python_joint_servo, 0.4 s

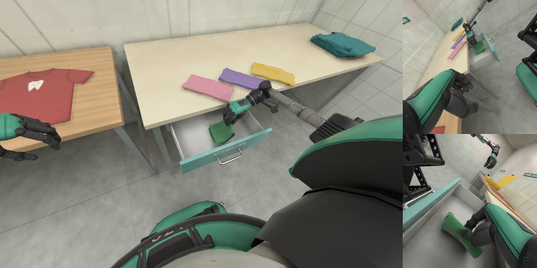R joints 37 54 -35 61 119 -87 -106, 453 -344 747, -1 34 -94, -1 94 34, 3, tips 20 33 125, 21 51 126, 8 50 126, -13 47 122, -28 49 109. L joints 53 83 -47 111 120 -65 -58, 427 271 932, 1 -10 -100, -25 96 -10, 35, tips 15 -22 124, 21 -72 125, 4 -72 125, -12 -72 122, -28 -75 109. Torso joints 228. Base. Head -23 49. Camera 132 -31 1266, 49 -26 -83, -39 -92 6
right.servo_j([0.647, 0.945, -0.611, 1.059, 2.077, -1.522, -1.854])
right.gripper.move(0.003)
right.move_thumb(0.020, 0.033, 0.125)
right.move_index(0.021, 0.051, 0.126)
right.move_middle(0.008, 0.050, 0.126)
right.move_ring(-0.013, 0.047, 0.122)
right.move_little(-0.028, 0.049, 0.109)
left.servo_j([0.926, 1.454, -0.822, 1.931, 2.103, -1.128, -1.013])
left.gripper.move(0.035)
left.move_thumb(0.015, -0.022, 0.124)
left.move_index(0.021, -0.072, 0.125)
left.move_middle(0.004, -0.072, 0.125)
left.move_ring(-0.012, -0.072, 0.122)
left.move_little(-0.028, -0.075, 0.109)
torso.move(0.228)
base.move(0.000, 0.000, 0.000)
head.move(-0.400, 0.849)

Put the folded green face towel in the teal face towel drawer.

right.servo_j([0.680, 0.930, -0.648, 0.980, 1.970, -1.501, -1.899])
right.gripper.move(0.000)
right.move_thumb(0.020, 0.068, 0.107)
right.move_index(0.019, 0.028, 0.114)
right.move_middle(0.005, 0.038, 0.119)
right.move_ring(-0.013, 0.048, 0.122)
left.move_middle(0.004, -0.073, 0.125)
left.move_ring(-0.012, -0.072, 0.121)
left.move_little(-0.027, -0.075, 0.109)
